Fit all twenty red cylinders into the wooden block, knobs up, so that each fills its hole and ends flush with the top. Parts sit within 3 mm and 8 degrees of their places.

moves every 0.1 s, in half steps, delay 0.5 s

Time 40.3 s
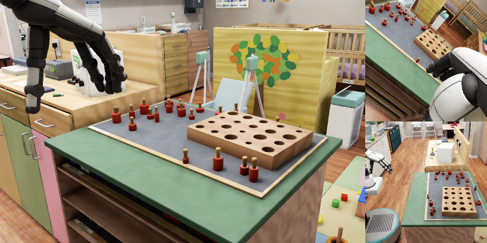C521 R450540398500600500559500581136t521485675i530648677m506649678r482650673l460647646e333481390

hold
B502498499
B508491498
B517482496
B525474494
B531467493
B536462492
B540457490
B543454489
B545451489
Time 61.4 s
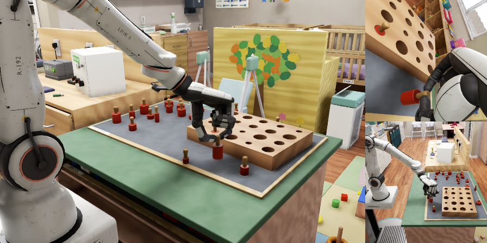C521 R530596463522594473589492544002t525549654i526580656m509563590r486558581l469559573e429481399

R483494598502482501500
R483498598502482501500
R483504598502482501500
R483510595502482501500
R484520589502482501500
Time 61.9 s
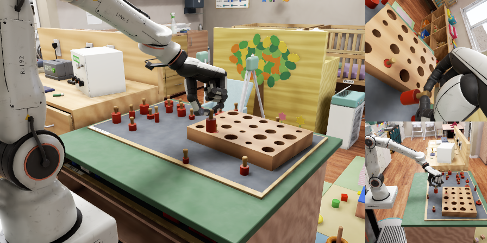C521 R526582484525593475583493555002t525549654i526580656m509564589r485561580l469560572e429481400

R486528579503484499500
R492532550503490499500
R495530523
R498518506504498500500
R500506500
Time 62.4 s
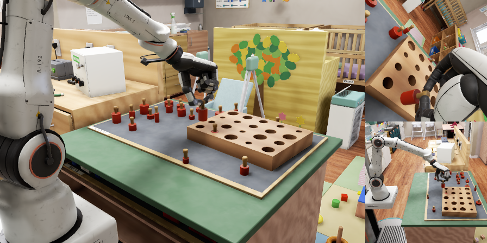C521 R522584511528594478573494569002t525549654i526580656m509564589r485561580l469560572e435484414

hold
hold
hold
hold
R500498496
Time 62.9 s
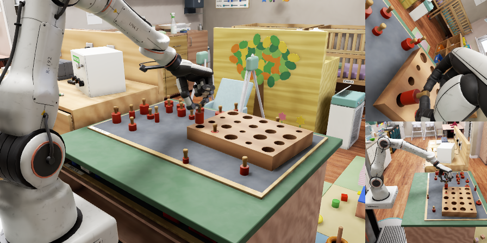C521 R520591522529594481568494573002t525549654i526580656m509564589r485561580l469560572e439487423

hold
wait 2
R499504494
R499510494499500497500
R500512496
R499510497
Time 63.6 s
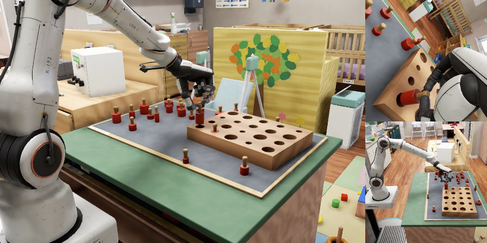C521 R520591521529594482568493573002t525549654i526580656m509564589r485561580l469560572e439487423

R499508497
R499508497
R499514497
R499522497
R499524497
R498524499
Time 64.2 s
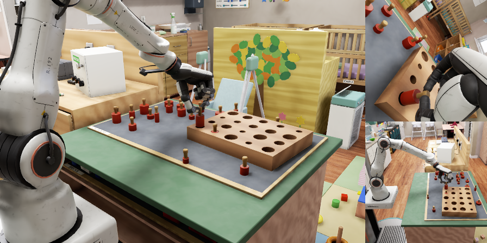C521 R520594521530593481568493573002t525549654i526580656m509564589r485561580l469560572e439487423

R498524499
R499522497
R499514497
R499510497
hold
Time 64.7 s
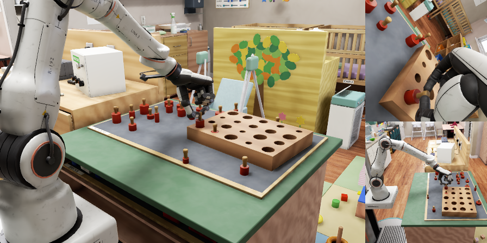C521 R520599521530593481568493573002t525549654i526580656m509564589r485561580l469560572e440488425

hold
hold
R499498497t500503499i500496499
R499500497t501500500i500499500
Rt500499500i500501500
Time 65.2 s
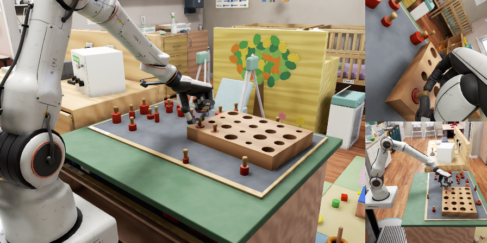C521 R520604521530593481568493573002t525549654i526580656m509564589r485561580l469560572e441489428

Rt500498499i500502499
Ri500502499
R501494498t500497500i500503500
R503478499t500492500i499509500m500499506r500500504l501497503
R506460506498496499500i499510500m500499508r500499506l500498504
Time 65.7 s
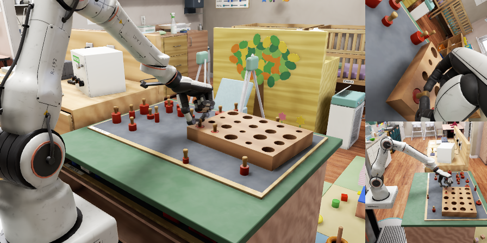C521 R520605521530593481568493573003t525548655i526581657m509564589r485561580l469560572e441489428

R521462527494484498500t500496500i499508500m499501510r501495507l501497508
R536476551489472498500m499500509r500498508l501499505
R544488561489466498500m500499508r500501505
R545490564492464497500r500501505l501500502
R548492566493462496500l500500502
R548496566496462495500m500500501l500500502
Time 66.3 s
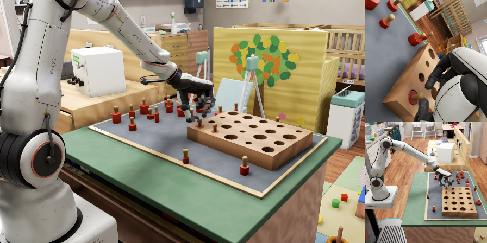C521 R521600522531593481567493574015t525540654i525590656m509563594r485560583l469557575e441489426

R546496562499464494500r500499502l500500502
R544496558502464494500m500500501l501500502
R542496557504464493500
R542498557505466492500l501499501
R544500558506466490500
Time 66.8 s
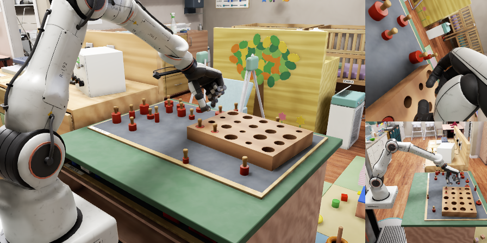C521 R533597538539591482541500591017t525540654i525594656m509562604r486558592l469556581e449495436

R544500558507466488500
R542500557510466488500
R541502559511464486500
R542508557511464486500
R539512555511468486500
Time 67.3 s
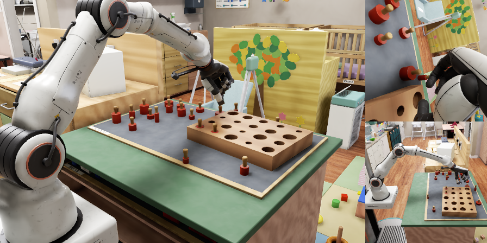C521 R545596556548588495509501600017t525540654i525594656m509562605r486557594l470556584e459506444

R535516546511472486500
R525520532509480489500
R513518517506488494500
hold
R500500500
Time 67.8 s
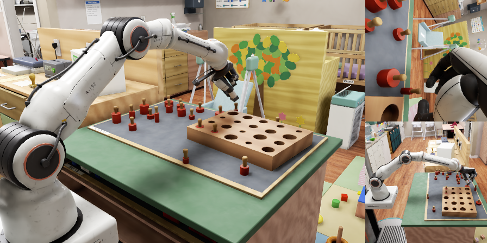C521 R557597573556581517477496597017t525540654i525594656m509562605r486557594l470555584e470521452

hold
hold
hold
R501508498t500502500i500497500
R503518499t500505500i500495500
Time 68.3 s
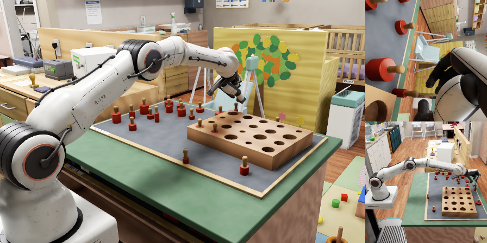C521 R563601582559576530461494592017t525540654i525594656m509562605r486557594l470555584e476533455

R503526499
R501524498i501495500
R501518498i501495500
R499510497t500501500i501495500
R499504497t499502500i500495500
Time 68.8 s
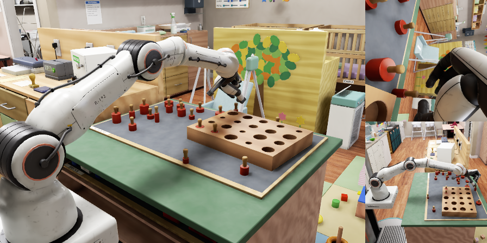C521 R563602582559575530461493592016t525540654i524593656m509562605r486557594l470555584e476534456

Rt499503500i500495500
Rt500504500i500495500
Rt500504500i500495500
Rt501500500i500499499
Rt501503498i501496497m500500498r500501497l500501498
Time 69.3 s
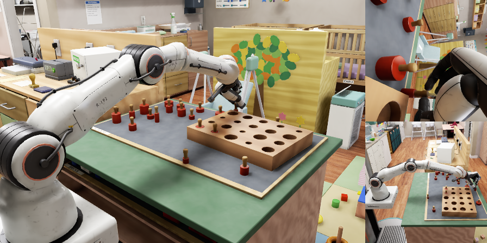C521 R564608582558575530462493592007t525545654i526585657m509562605r486557594l470555584e477537456

R499492497t501506497i501494496m500499495r500500496l501500496
R499484497i501493497r500500496l501501496
R499472497t500507497i501493497m500500495r500500496l501501496
R499468497m500500495r500500496l501501496
R498476499t501508498i501493497r500500496
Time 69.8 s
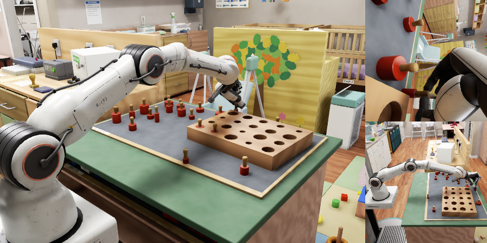C521 R564608582559575530461493592003t524547655i526581657m509562605r486557594l470555584e477537456

Rt501507498m500500496r500501496l500501497
Rm500500496r500501496l500501497
R499498497
R500494496m500501496r499501496l500501497
R500478493500502500500
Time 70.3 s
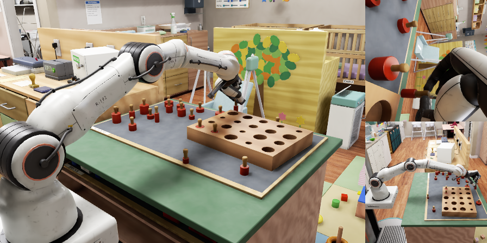C521 R564603582559575530461493592001t524549654i526580656m509561597r486557587l470557578e477535456

R499460487500506500500
R495448466499516502500m500502498r500502499l500501499
R495448445496526502500
R495458433494532501500
R493472429493534503500r499502499
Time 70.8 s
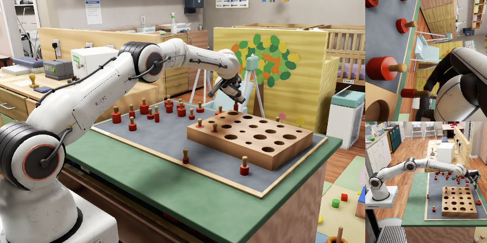C521 R564602582559575530462494592001t524549654i526580657m510562591r486558582l470558573e477535456

R492484434495532504500
R493488436496530502500
R493494439496528500500
R495496440496528500500
R496498439496528500500
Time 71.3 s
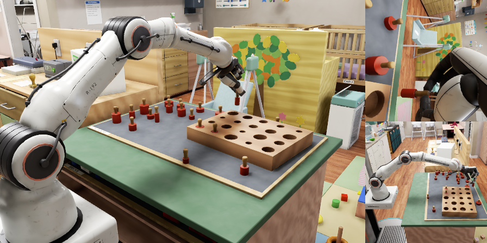C521 R563591569562577516481495598002t524549654i526580657m510564589r486560580l469560572e470519450

R497498437496528500500
R495498433497528498500
R494498427498530496500
R494498423498532496500
R494500416499534497500
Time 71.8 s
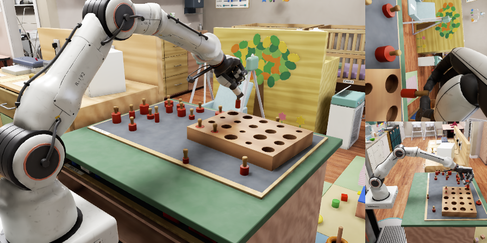C521 R562589552563578498508496600002t524549654i526580657m510564589r485561580l469560572e462506442

R492502403500536496500
R492504400502536494500
R491508405503534492500
R494512423502528494500
R495516447499518497500
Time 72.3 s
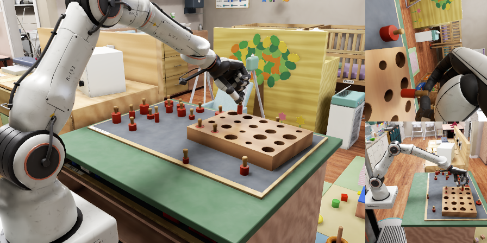C521 R560589532561577481534497594002t524549654i526580657m510564589r485561580l469560572e456498436

R498514470498510499500
hold
R499500497498502499500
hold
hold
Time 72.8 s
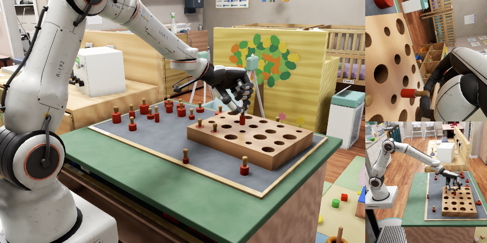C521 R558591508557575468558491581002t524549654i526580657m510564589r485561580l469560572e450492428

R499502497
R501510498499500502500
R501514498
R501510498
R499508497
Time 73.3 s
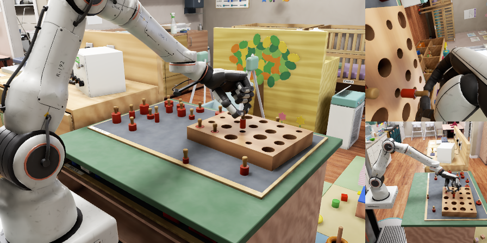C521 R558592506557575465560491579002t524549654i526580657m510564589r485561580l469560572e450492428

R499510497
R498516499
R498522499
R498526499
R499528497
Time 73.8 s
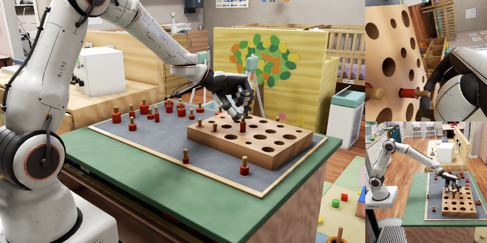C521 R558595506556575465560492579002t524549654i526580657m510564589r485561580l469560572e451493429

R499522497
R499514497
hold
R498500499
hold
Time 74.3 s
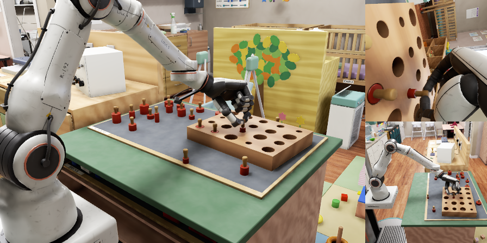C521 R558601506556575465560492579002t524549654i526580657m510564589r485561580l469560572e452494431

hold
hold
Rt501503499i501497499
R499500497t500499500i500500501
Ri500501500
Rt500498500i500502500
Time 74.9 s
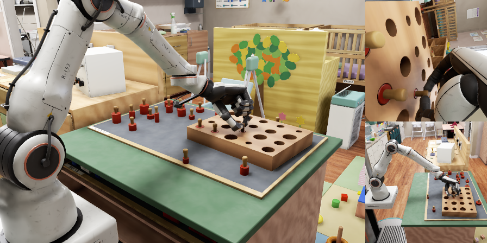C521 R558604506556575465560492579002t524549654i526580657m510564589r485561580l469560572e453495432

Rt500498500i500502499
R501496498t500497500i499503499
R502478501t500492500i498510499m500498507r500500504l500499502
R505460503499496502500i499511500m500499508r500499506l501497507
R514462511494484506500t500496500i499508500m499499508r501495507l500498505
R528478520489474510500m499500509r501497508l501498507
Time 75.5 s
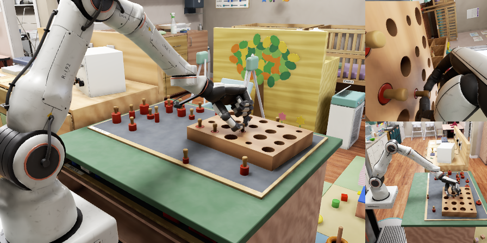C521 R558604506556575465560492579005t524547654i526582657m510564589r485561580l469560572e453495432

R534488524489472510500m499499508r500500505l501499506
R532492525490472508500r499501505
R528494523492472509500m500500503
R525494520495476508500r500499502l500499502
R524496518496478507500r500499502
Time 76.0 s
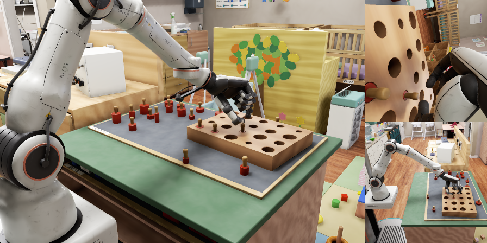C521 R560598508557575467554497584018t524539654i524593656m509563598r486558586l469557578e453494430

R524496518498478506500
R524498518500478504500l501500500
R523498517500478504500
R523500517500476504500
R526498519500476504500
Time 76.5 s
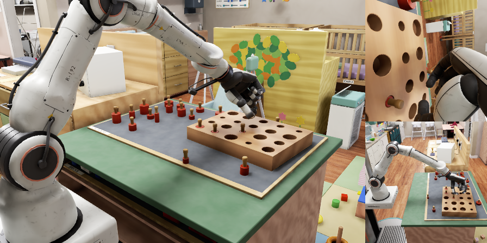C521 R568597515558577474532508594017t524539654i524594656m509562605r486558593l469555584e459497431

R527498521501474503500
R528498523503472502500
R532498527504468500500
R537500531506464499500
R539502532508460495500
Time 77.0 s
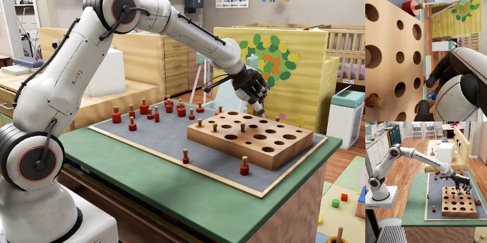C521 R576597521559579484511511599017t524539654i524594656m509562605r486557594l470555585e466502433

R539504529509462494500
R539506529510462492500
R537512528511464490500
R535518527510466488500
R533522526510468488500
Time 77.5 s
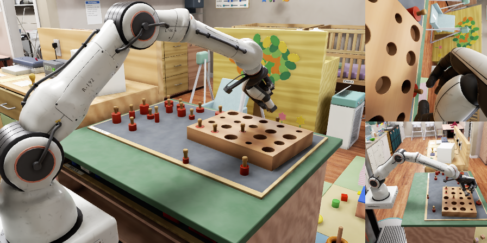C521 R585597530561579503482510598017t524539654i524594656m509562605r486557594l470555585e476510435

R527528521509474489500
R517532511505482492500
R506524506
R500508500501498498500
R498498499
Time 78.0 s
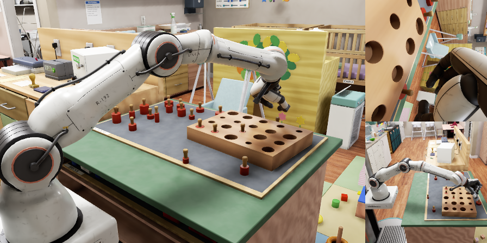C521 R595599540562572530451506587017t524539654i524594656m509562605r486557594l470555585e488527437

hold
R498500499t500501500i500499500
R497506501t500505500i500495500
R495514504
R495522504i501495500
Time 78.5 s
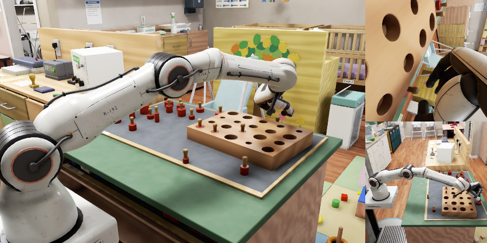C521 R599605543562568539442506581017t524539654i524594656m509562605r486557594l470555585e494540438

R497526501i501495500
R498522499t501501500i501495500
R498514499t500502500i500495500
R498506499t500503500i500495500
R498500499t500504500i500495500
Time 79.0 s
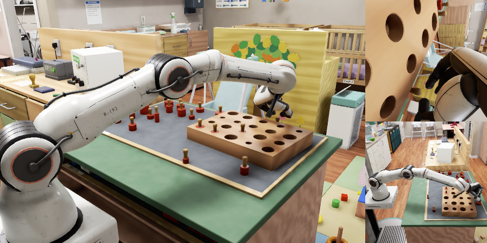C521 R598607544562568539442506581011t524544654i525590657m509562605r486557594l470555585e495541439

Rt500504500i501494500
Rt500504500i501494499
Rt500501499i500498498r500500499
Rt501504497i501496496m500500496r500500496l500501497
R498492499t501507496i501494495l501501496
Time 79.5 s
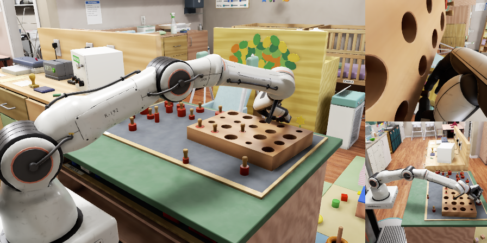C521 R598612544562568539442506581005t524547655i525584657m509562605r486557594l470555585e495543439

R498486499i501494497m500500495r500500496
R498476499i501493498m500500495r500500496l501501496
R497468498r500500496
R497460498m500500496r500501496l501501497
R497458498t501507498m500500496r500501496l500501497
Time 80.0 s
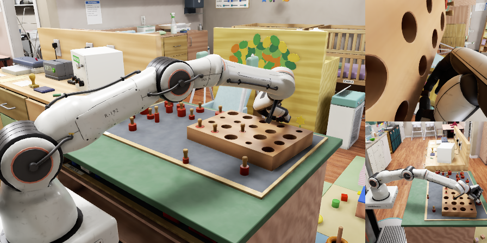C521 R598612544562568539442506581002t524548654i526581656m509562603r486557592l470556583e495543439

R498470499
Rm500500496r500501496l500501497
R499500497m500500496r500501496l500501497
hold
R498496499m500501497r499502498l500501498
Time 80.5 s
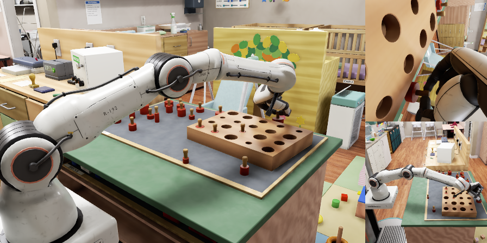C521 R598605544562568539442506581001t524549654i526580657m509562596r486558586l470557577e494540439

hold
R496492500
R490478501499504502500
R482464505498510503500
R468464510496520507500
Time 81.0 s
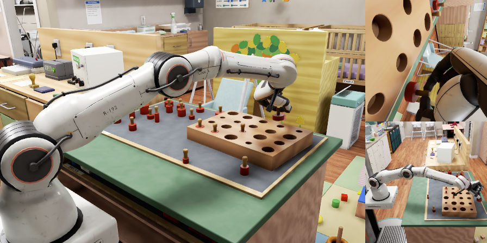C521 R599602544562568539442506581001t524549654i526580657m509562591r486559580l469559573e494540439

R454470513493528507500
R446478518493532507500
R443484519491532506500
R442490518492534505500
R444494517494534501500
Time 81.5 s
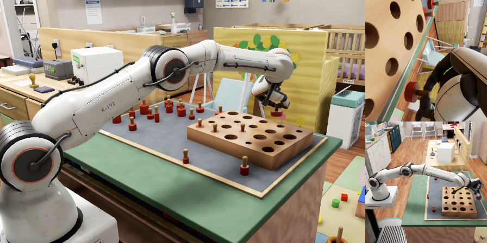C521 R596597545562570535446506584002t524549654i526580657m509563589r485560580l469560572e492536439

R447496516497532498500
R455496515499528494500
R459496512500524496500
R463498510503520495500
R469500509503520495500
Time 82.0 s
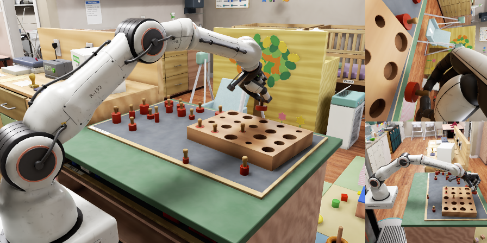C521 R582594548565575511474509596002t524549654i526580657m509563589r485560580l469560572e479520442

R469500509503518495500
R470500507504518493500
R470500507504518493500
R471502508506520494500
R470502510507520493500
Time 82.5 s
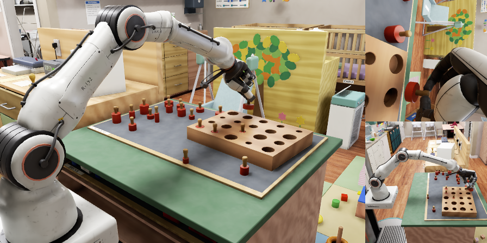C521 R571593551568573496497508600001t524549654i526580657m509563589r485560580l469560572e468512445

R468504510507520493500t503507497m500501500r500501499
R471508508507518493500
R479512503506514494500
R487510501504508498500
hold
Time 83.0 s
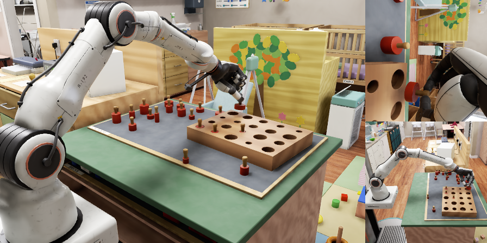C521 R563594554570570488514503599001t524549654i526580657m509563589r485560580l469560572e462510448

hold
R501504498496500500500
R501510498490500501500
R498512499
R499508497
